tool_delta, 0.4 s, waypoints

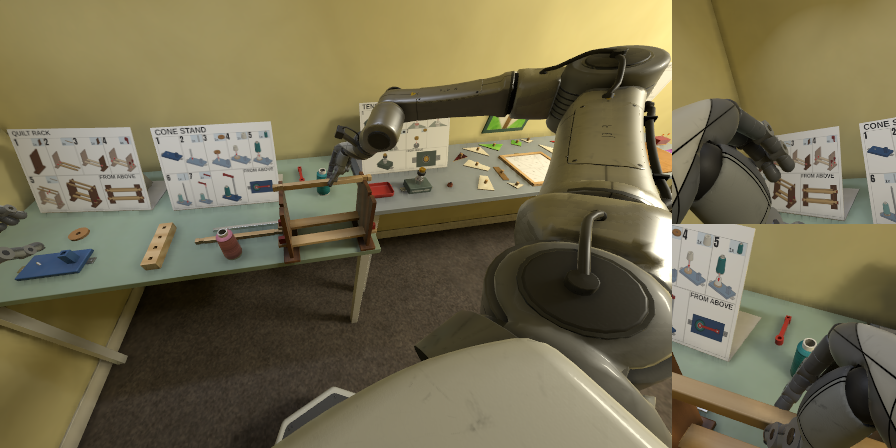R -16 414 564, -42 89 -17, -18 10 98, 3, tips 16 37 134, 17 65 135, 7 49 68, -12 47 60. L -554 311 268, -7 73 68, 59 58 -56, 45, tips 14 -20 134, 25 -81 135, 7 -81 135, -11 -82 132. Base. Head -30 47. Camera 635, 0 73 68, 100 0 0

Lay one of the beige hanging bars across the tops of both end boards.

R499497501492500496497t501528488i506471487m500499501r500500500 L500500499500500500501t500500500i500500500m500499500 B500500500
